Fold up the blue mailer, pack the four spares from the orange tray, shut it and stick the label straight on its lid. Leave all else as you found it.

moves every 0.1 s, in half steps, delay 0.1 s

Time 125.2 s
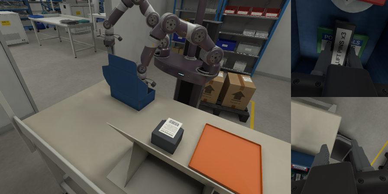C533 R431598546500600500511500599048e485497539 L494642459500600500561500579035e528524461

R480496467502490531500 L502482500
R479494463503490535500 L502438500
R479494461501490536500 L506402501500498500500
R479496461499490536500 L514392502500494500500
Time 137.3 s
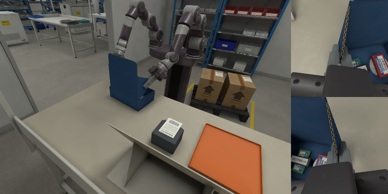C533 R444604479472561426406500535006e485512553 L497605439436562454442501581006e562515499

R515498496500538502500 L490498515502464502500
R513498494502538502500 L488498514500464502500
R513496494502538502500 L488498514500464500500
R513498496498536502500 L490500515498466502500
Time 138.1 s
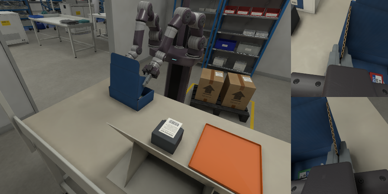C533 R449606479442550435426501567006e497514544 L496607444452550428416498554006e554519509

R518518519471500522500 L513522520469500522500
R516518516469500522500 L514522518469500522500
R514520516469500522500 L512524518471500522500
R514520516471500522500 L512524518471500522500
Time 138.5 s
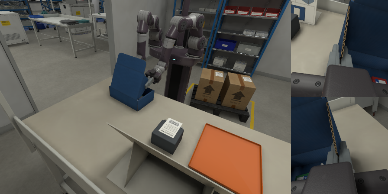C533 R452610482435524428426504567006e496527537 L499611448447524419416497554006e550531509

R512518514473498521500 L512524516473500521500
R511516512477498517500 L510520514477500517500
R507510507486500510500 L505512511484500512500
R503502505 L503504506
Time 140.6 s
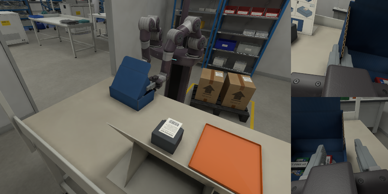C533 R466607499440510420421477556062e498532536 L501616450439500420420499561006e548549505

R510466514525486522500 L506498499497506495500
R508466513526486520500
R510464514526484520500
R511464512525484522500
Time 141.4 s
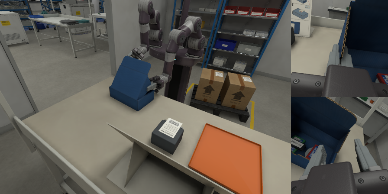C533 R470593503454525415424439523062e498510551 L502616450436500423423503564006e549549503

R527458481519478521500
R530458474517478523500
R533456468515476522500
R533456468515476522500
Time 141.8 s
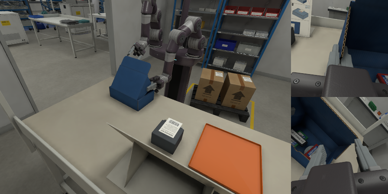C533 R476583498465532412436424498062e505497563 L502616450436500423423503564006e549549503

R533456468515476522500
R533456468515476522500
R533454468515474524500
R533456464513474524500
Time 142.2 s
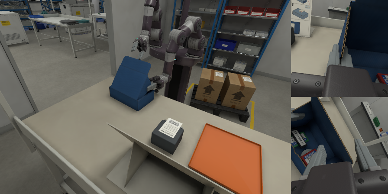C533 R483574490475538411452415478062e511490572 L502616450436500423423503564006e549549503

R529460451511476522500
R523468438509480519500
R510492429506486513500
R498522429
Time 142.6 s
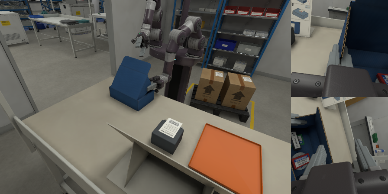C533 R488567480482542411469412465062e513489573 L502616450436500423423503564006e549549503

R494548455
R496562483500500498500
R502562498507498491500
R505552507515494482500 L499498504
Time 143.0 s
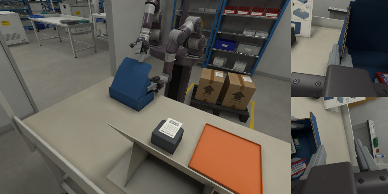C533 R487575470484543411472412462061e510495561 L502616450437500423423502563006e549549503

R505548507519494478500
R504556503521494479500
R499554496521496479500
R497550494521498481500
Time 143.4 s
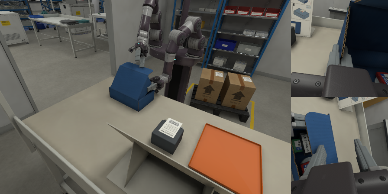C533 R488584471494556417462422450062e507498558 L502617450437500422422502563006e549549503

R493546491522500485500
R491544489522504487500
R490540486522504489500
R488536486519504491500
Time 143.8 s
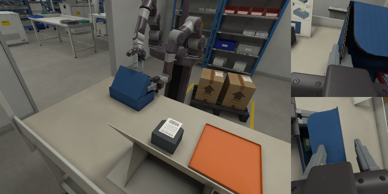C533 R485594467502570428453437438062e502504551 L502617450437500422423502563006e549549503

R486528486513504494500
R488520486506504497500
R493512491
hold
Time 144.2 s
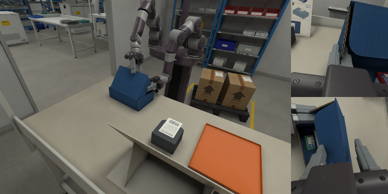C533 R482598464503575434450444434062e501507548 L502616450437501423423502563006e549549503

R500502500500500500500
R502502502
hold
R502502502500500500469
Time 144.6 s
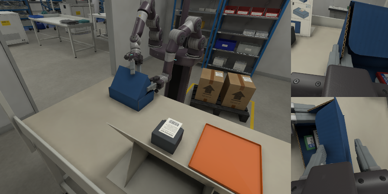C533 R482599464502575434450444434062e501507547 L502616450437501422423502563006e549548503

R502510502
R500518500500502500500
R500526500502502500500
R498526498
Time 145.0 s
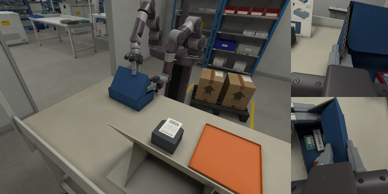C533 R482600463502575434450443434032e501508547 L502616450437500422422502563006e549549503

hold
R502516502
hold
hold
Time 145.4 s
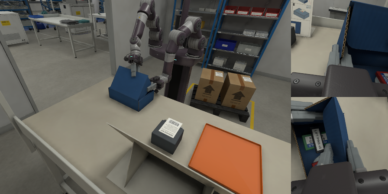C533 R481602463501575434450443434032e500509546 L502617450437500422422502563006e549549503

L500494502500502500514
hold
hold
hold
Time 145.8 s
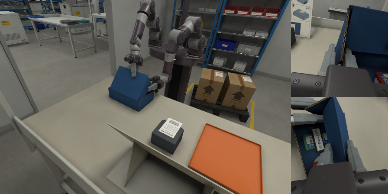C533 R481602463501576434450443434032e500510545 L502616450437499423423502563020e549549503

R502508502500502498497 L505502507
R502508502500502498496 L531500537
R502506502502500498490 L558496562
R503506505 L574486552
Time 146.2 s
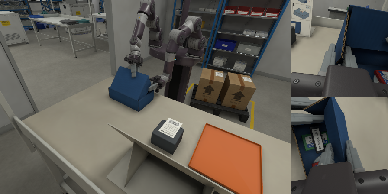C533 R481602463500575434450443435029e500510545 L505616453436500423423502564020e550548504

R503504505500500498509 L550486521
L518494502
hold
R502502502500500500497
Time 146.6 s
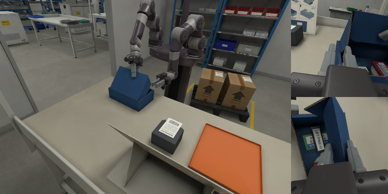C533 R481603463501576435450444434032e500510545 L515614459436500423423502564020e553546505

L502498502500500500500
R502502502500500498496
hold
L500498500
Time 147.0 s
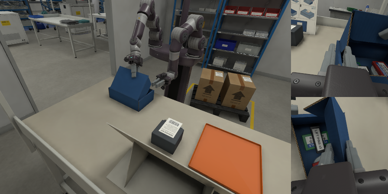C533 R481603463501575434450444434029e500510545 L515614459436500423423502564020e553546505

hold
R502498502500500500500 L504498503
R502498502500500500503 L531486498
L562472492
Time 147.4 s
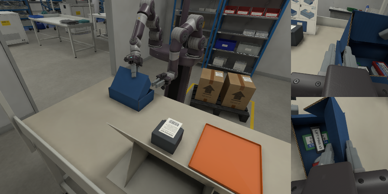C533 R481603463501575434450444434028e500510545 L515614459436500423423502564020e553546505

R505506509502496500500 L580462477
R508514517506492501497 L584458459498500498500
R513522522506494501500 L574464448494500487500
R515528524 L559472441489502476500
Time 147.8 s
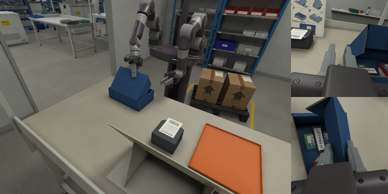C533 R482604464503576436452444432030e500510545 L530607454436501423423503564020e567538498

R517532525 L540484445486502470500
R515532522500500500500 L527494451487502466500
R513532520 L516498454487504466500
R514532518500500498500 L514502456487506466500
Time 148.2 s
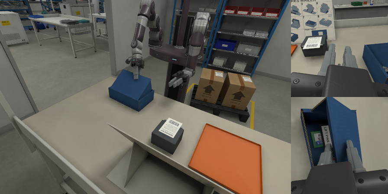C533 R485610468503577436453445431030e500511544 L539604442436507424427525564020e579532493

R512532514500500498500 L514502457485506466500
R511530512 L514500459486506468500
R509522509502500498490 L510500473491504477500
R505514507502500498497
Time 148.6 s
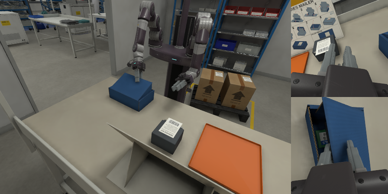C533 R487616471503576435453444432032e500514542 L542604431434515426441551563020e585529490

R505512507504498499490
R503510505506498497497
hold
L498500500
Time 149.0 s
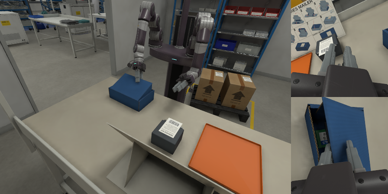C533 R487617471503576435453443432031e500515542 L543605431435516426442553563020e585529491

R504508503505500497500
R504508503505500497496
R504506503505500497509
hold
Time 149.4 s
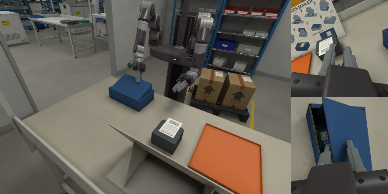C533 R487617471503576435453444432032e500515542 L542605430435516426442553563020e585529490

hold
hold
hold
L498498502
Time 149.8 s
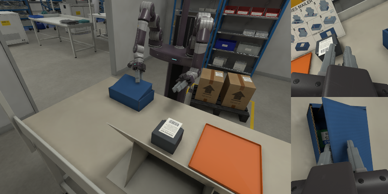C533 R488617471503577436453445431032e500515542 L542605430435516426442553563020e585529490

hold
hold
hold
R509514509508500497540 L506500483494504487500
R516522516513500496540 L513502461488508472500
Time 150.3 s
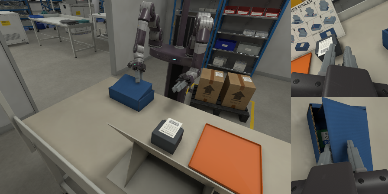C533 R488617471503577436453445431032e500515542 L542605430435516426442553563020e584529491

R522524527511500495540 L514502456486512468500
R522518531505500497527 L514500456486512468500
R518524529500500498500 L516502458484512468500
R513528524 L514500457484514468500
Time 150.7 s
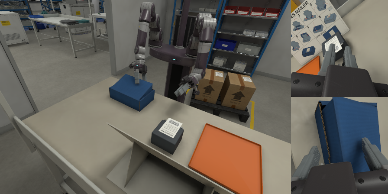C533 R492622476505580440451450429094e501516541 L545606419433524430463572560020e589528487

R509532519 L514500456484514470500
R504530513 L514500454484516470500
R503524506 L514502454486516470500
R501520506 L514502456486516472500
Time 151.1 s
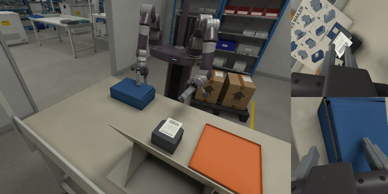C533 R494628478506580440451450429094e501519540 L547607410431530434485583554020e591529484

R501516504 L514502456484518472500
R501512504 L514500457483518474500
L509500475490510484500
R501508504502500498500 L503498492
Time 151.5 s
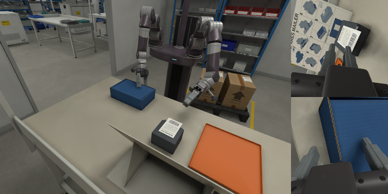C533 R494631478505579439452449429094e500521538 L550607400430537439510590543020e594532479

hold
L498498502500500500500
hold
L500498502
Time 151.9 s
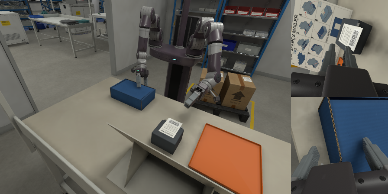C533 R494631478505579439452448429094e500522538 L551608399430538440512590542020e594533479

R501500506504500499460 L500496500498502498514
R505462509505500497460 L504498482493508489500
R505428521505498497460 L509502465488516482500
R477410517495492505460 L509500475490512486500
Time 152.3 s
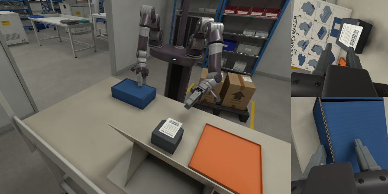C533 R494628479505580440452449429054e501518540 L551608397429539441517590540034e594534478

R448416523490486513466
R423436520487482518500 L499494504
R406454511485480524500
R398462506484480526500
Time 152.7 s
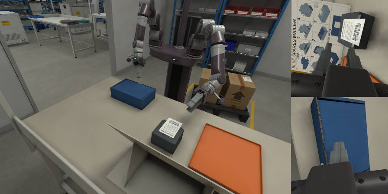C533 R484611483504577436463441428000e498507551 L552608393429541443524591535034e595536476

R398466508484480528500
R402466511484480530500
R410470512486484528500
R444480510492490517500
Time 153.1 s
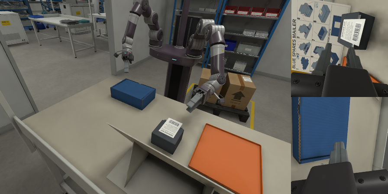C533 R462604485499569428488428431000e488507557 L552608393429541443524591535034e595536476

R481492505
R500498500500502502500
R502498500
hold
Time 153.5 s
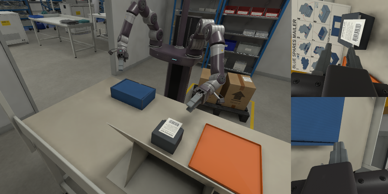C533 R455601486497567426497426433000e485507559 L552608393429541443524591535034e595536476

hold
hold
R500500502
R498500502 L499496504
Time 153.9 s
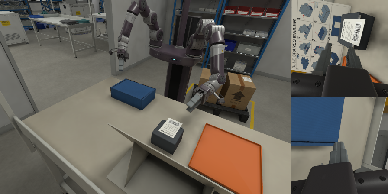C533 R455601486496567426497426433000e485507559 L552608393429541443524591535034e595536476

hold
R499500504
hold
L500498502
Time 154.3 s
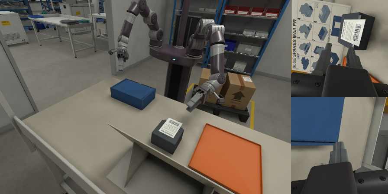C533 R455602486496567426497426433000e485507559 L552608393429541443524591535034e595535476

L493514505494500503500
L482540514482500512500
L475558517475498517500
L475566519473498519500
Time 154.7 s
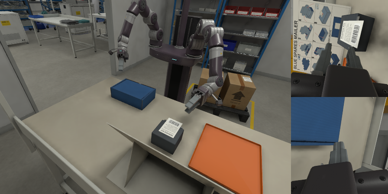C533 R455602486496567426497426433000e485507559 L549614395427532440519594527034e594545475

L473560508473498519500
L467548491474498517500
L463532479480498511500
L465516475491498507500
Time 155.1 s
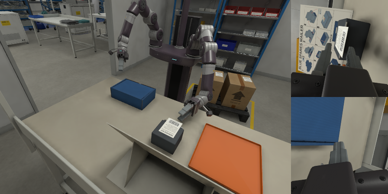C533 R455602486496567426497426433000e485507559 L544625395425513436508599511034e591561473

L474502482
hold
hold
hold
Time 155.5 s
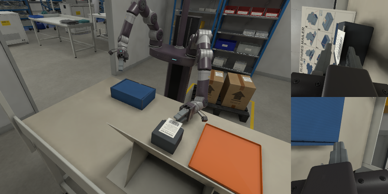C533 R455602486496567426497426433000e485507559 L538627391425509435505600508034e588568472

hold
hold
L500498502
L500500500
hold
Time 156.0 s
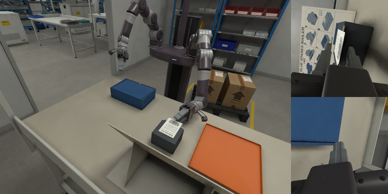C533 R455602486496567426497426433000e485507559 L538627391425509435505600508034e588568472

hold
hold
R502496502 L502496502498500500466
R502496502500498500500
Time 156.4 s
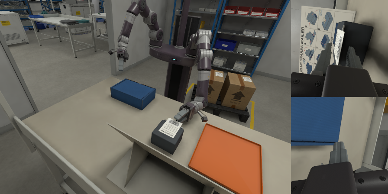C533 R455602486496567426497426433000e485507559 L538628390425509435505600508033e588569472

hold
L500494502
L499472504
L499446504
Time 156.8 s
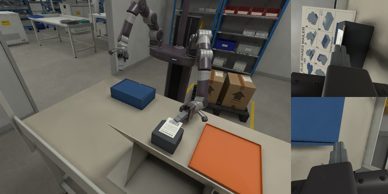C533 R455602486497567426497426433000e485507559 L538625390425508435505600507000e588566472

L497424510
L492412517500500500500
L472434543500498500500
L454464572500498500500
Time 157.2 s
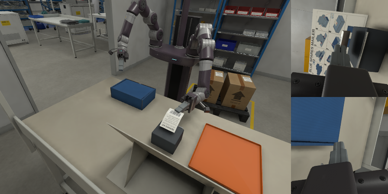C533 R455601486497567426497426433000e485507559 L537611393426509434505600507000e588554474

L446482585500498500500
L443488589500498500500
L443490591500498500500
L445492591500498500500
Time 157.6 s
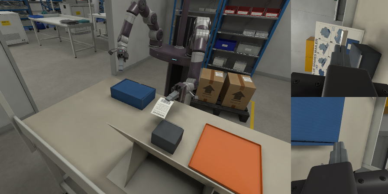C533 R455601486497567426497426433000e485507559 L526608411427510432505600508000e580543482

L445492591
L445492591498500502500
L445494591
L447494592
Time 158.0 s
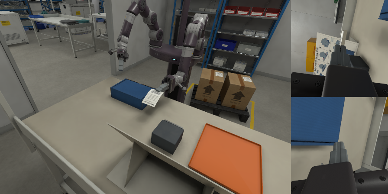C533 R455601486497567426497426433000e485507559 L513606433428509431505600508000e569537495

L447494592
L447494592
L447496592500502500500
L445500589
